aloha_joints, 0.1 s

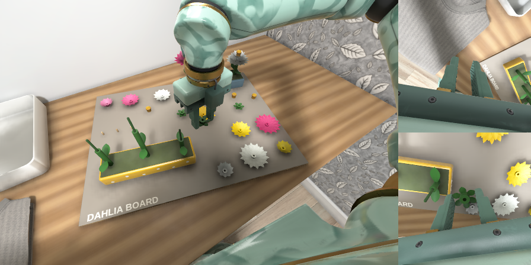R joints 125 40 -103 123 -107 98 -143, 432 -145 920, 0 0 -100, 22 -98 0, 34. L joints 141 77 -96 125 -119 139 -144, 380 342 1031, 0 0 -100, 61 -79 0, 21. Torso joints 203. Base. Head -24 54. Camera 195 -30 1226, 54 -24 -81, -41 -91 0
[2.462, 1.340, -1.683, 2.188, -2.075, 2.423, -2.506, 0.19, 2.179, 0.699, -1.804, 2.145, -1.870, 1.718, -2.487, 0.31, 0.203, 0.000, 0.000, 0.000, -0.419, 0.942]

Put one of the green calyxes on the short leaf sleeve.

[2.462, 1.340, -1.683, 2.188, -2.075, 2.422, -2.506, 0.19, 2.204, 0.582, -1.755, 2.086, -1.818, 1.742, -2.537, 0.29, 0.203, 0.000, 0.000, 0.000, -0.416, 0.941]
